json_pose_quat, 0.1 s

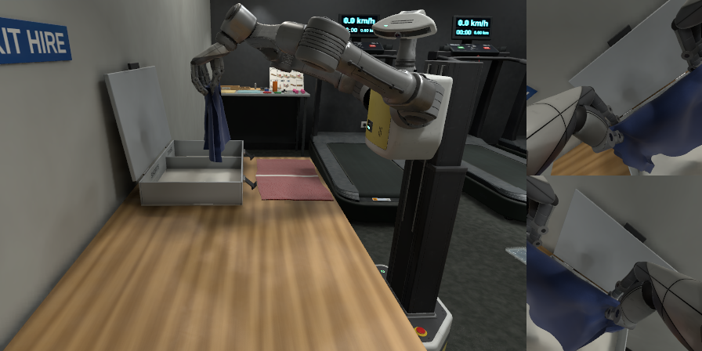R 729 -112 357, 0 0 -100, 100 1 0, 2, tips 16 36 134, 27 53 136, 2 54 136, -11 50 131. L 729 78 357, 0 0 -100, -100 -1 0, 2, tips 16 -37 134, 25 -56 136, 2 -54 136, -11 -50 131. Base. Camera 604 1211 479, -5 -94 -34, -100 5 2
{"right": {"position": [0.729, -0.112, 0.357], "rotation": [0.003, 0.704, 0.710, 0.001], "gripper": 0.002, "thumb": [0.016, 0.036, 0.134], "index": [0.027, 0.053, 0.136], "middle": [0.002, 0.054, 0.136], "ring": [-0.011, 0.050, 0.131]}, "left": {"position": [0.729, 0.078, 0.357], "rotation": [0.000, -0.710, 0.705, -0.001], "gripper": 0.002, "thumb": [0.016, -0.037, 0.134], "index": [0.025, -0.056, 0.136], "middle": [0.002, -0.054, 0.136], "ring": [-0.011, -0.050, 0.131]}, "base": [0.000, 0.000, 0.000]}

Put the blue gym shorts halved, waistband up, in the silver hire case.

{"right": {"position": [0.744, -0.109, 0.352], "rotation": [0.016, 0.704, 0.710, 0.012], "gripper": 0.000, "thumb": [0.020, 0.071, 0.118], "index": [0.019, 0.033, 0.125], "middle": [0.005, 0.042, 0.130], "ring": [-0.011, 0.051, 0.131]}, "left": {"position": [0.744, 0.082, 0.352], "rotation": [0.011, -0.710, 0.704, -0.009], "gripper": 0.000, "thumb": [0.021, -0.072, 0.119], "index": [0.020, -0.034, 0.126], "middle": [0.005, -0.042, 0.130], "ring": [-0.011, -0.051, 0.131]}}
